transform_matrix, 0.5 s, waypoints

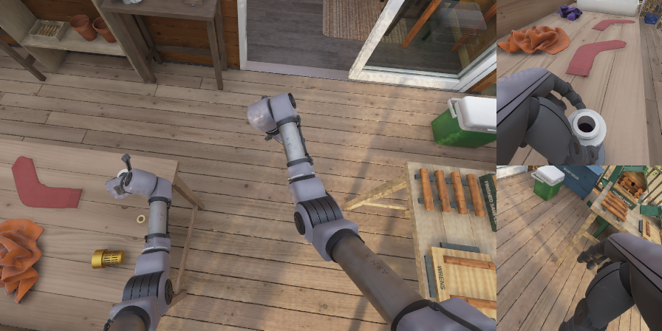R 579 -202 974, 10 6 -99, -25 -96 -8, 96, tips 15 -12 123, 26 105 124, 5 106 125, -16 106 122, -40 102 103. L 553 410 913, 57 13 -81, 32 -94 7, 32, tips 14 -14 124, 23 -76 126, 5 -45 62, -12 -43 56, -28 -40 50. Base. Camera 215 -9 1717, 36 -6 -93, -16 -99 0
right matrix: 0.962 -0.254 0.099 0.579 -0.260 -0.964 0.056 -0.202 0.081 -0.080 -0.993 0.974; gripper: 0.096; thumb: 0.015 -0.012 0.123; index: 0.026 0.105 0.124; middle: 0.005 0.106 0.125; ring: -0.016 0.106 0.122; little: -0.040 0.102 0.103
left matrix: 0.756 0.322 0.570 0.553 0.304 -0.944 0.130 0.410 0.580 0.075 -0.811 0.913; gripper: 0.032; thumb: 0.014 -0.014 0.124; index: 0.023 -0.076 0.126; middle: 0.005 -0.045 0.062; ring: -0.012 -0.043 0.056; little: -0.028 -0.040 0.050
base: 0.000 0.000 0.000

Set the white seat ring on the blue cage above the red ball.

right matrix: 0.962 -0.254 0.099 0.579 -0.261 -0.964 0.056 -0.202 0.082 -0.080 -0.993 0.974
left matrix: 0.756 0.322 0.571 0.553 0.304 -0.944 0.130 0.412 0.580 0.075 -0.811 0.902; gripper: 0.017; thumb: 0.017 -0.023 0.123; index: 0.022 -0.066 0.124; middle: 0.005 -0.044 0.063; little: -0.027 -0.039 0.051
